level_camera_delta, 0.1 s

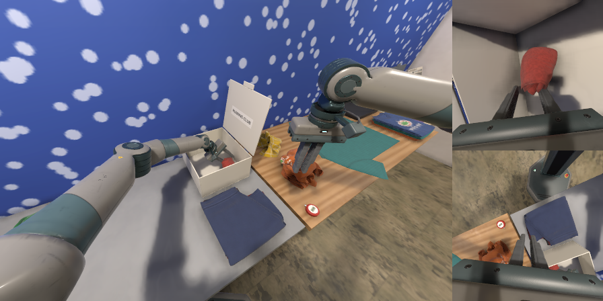R 231 348 324, 0 100 0, -100 0 5, 14. L 17 663 696, 56 77 31, -67 64 -38, 50. Base. Head 3 40. Camera 702, 0 65 76, 100 0 0

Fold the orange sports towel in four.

R500500500 L495500511 B500500500 E500500
